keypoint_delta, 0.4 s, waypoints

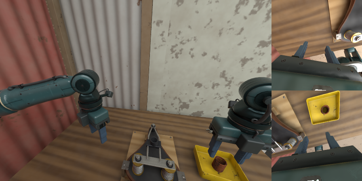R 273 295 186, 0 100 1, 96 0 -27, 59. L -142 293 262, 0 100 1, 77 0 -64, 60. Base. Camera 468, 0 40 92, 100 0 0

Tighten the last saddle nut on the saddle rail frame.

done
